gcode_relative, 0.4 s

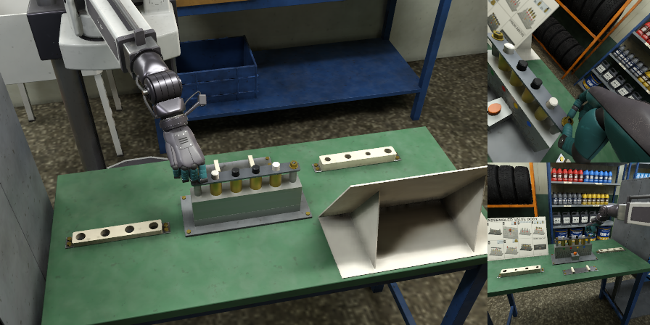R 640 189 150, 0 0 -100, 97 25 0, 0, tips 17 35 104, 20 60 104, 6 33 80, -8 30 73, -16 31 64. Base. Camera 1531 130 1014, -72 14 -68, 21 98 -1

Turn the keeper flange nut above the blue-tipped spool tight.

G91 G1 X-2.7 Y1.1 Z-1.3 A0.6 B0.6 C-48.6 S0.0
M100 (middle) 0.1 -1.2 -5.8
M100 (ring) 0.3 -1.4 -5.0
M100 (little) 0.5 -0.2 -2.7
